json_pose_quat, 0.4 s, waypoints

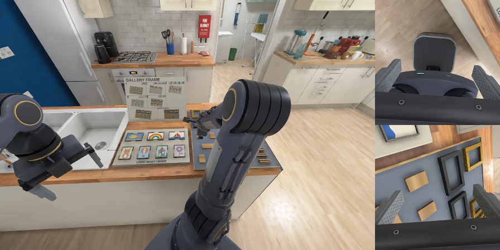R 335 -550 112, 44 -48 -76, 39 -66 64, 108. L 378 -6 281, 0 0 -100, 0 -100 0, 110. Base. Head -50 42. Camera 25 -65 645, 48 -57 -67, -77 -64 0
{"right": {"position": [0.335, -0.550, 0.112], "rotation": [0.313, 0.897, 0.272, 0.152], "gripper": 0.108}, "left": {"position": [0.378, -0.006, 0.281], "rotation": [0.001, -1.000, 0.000, 0.001], "gripper": 0.110}, "base": [0.000, 0.000, 0.000], "head": [-0.873, 0.736]}

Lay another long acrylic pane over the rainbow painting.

{"right": {"position": [0.264, -0.616, 0.114], "rotation": [0.264, 0.939, 0.079, 0.204]}, "left": {"rotation": [0.000, -1.000, 0.000, 0.000]}, "head": [-0.872, 0.736]}
